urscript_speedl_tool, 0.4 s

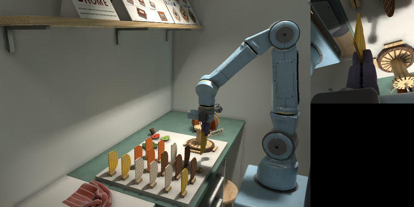R 210 409 1053, 0 100 0, -83 0 55, 2. Base. Camera 581, 0 26 97, 100 0 0

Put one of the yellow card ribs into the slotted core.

speedl(in_tool([-0.267, 0.045, -0.128, 0.01, 0.01, 0.76]), a=5)
rq_move(255)
set_base([0.000, 0.000, 0.000])
